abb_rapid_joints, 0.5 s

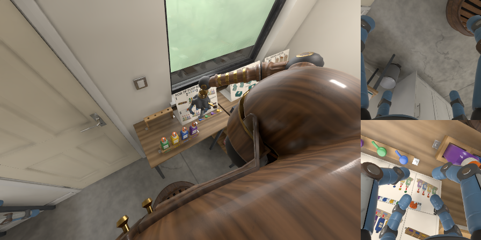R joints 83 91 -120 115 78 -61 -28, 498 -500 981, 1 2 -100, 46 89 2, 63, tips 0 -41 179, 41 0 179, 0 41 179, -41 0 179. L joints -75 -66 103 137 82 -115 117, 366 514 1194, 0 0 -100, 0 -100 0, 195, tips 0 110 179, 110 0 179, 0 -110 179, -110 0 179. Torso joints 500. Base. Head -35 55. Camera 93 -41 1733, 47 -33 -82, -57 -82 0
T_ROB_R: MoveAbsJ [82.5,91.0,-120.1,114.7,78.0,-61.3,-27.8], vmax, fine, tool0;
T_ROB_R: g_MoveTo 62.5;
T_ROB_R: Set_thumb [0.0,-41.0,179.2];
T_ROB_R: Set_index [40.8,0.2,179.0];
T_ROB_R: Set_middle [-0.4,41.1,178.9];
T_ROB_R: Set_ring [-40.9,-0.1,178.7];
T_ROB_L: MoveAbsJ [-74.8,-66.1,102.5,137.0,81.7,-115.4,117.2], vmax, fine, tool0;
T_ROB_L: g_MoveTo 195.4;
T_ROB_L: Set_thumb [0.0,109.8,178.8];
T_ROB_L: Set_index [109.8,0.0,178.8];
T_ROB_L: Set_middle [0.0,-109.8,178.8];
T_ROB_L: Set_ring [-109.8,0.0,178.8];
Set_torso [499.6];
Set_base [0.0,0.0,0.0];
Set_head [-34.8,55.2];

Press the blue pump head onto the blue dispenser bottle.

T_ROB_R: MoveAbsJ [79.4,86.5,-127.4,102.2,76.6,-54.6,-68.9], vmax, fine, tool0;
T_ROB_R: g_MoveTo 62.6;
T_ROB_R: Set_thumb [0.0,-41.2,179.1];
T_ROB_R: Set_index [41.1,0.2,179.0];
T_ROB_R: Set_middle [-0.4,41.2,178.9];
T_ROB_R: Set_ring [-41.2,-0.1,178.7];
T_ROB_L: MoveAbsJ [-74.8,-66.2,102.7,137.0,81.9,-115.5,117.3], vmax, fine, tool0;
Set_torso [498.2];
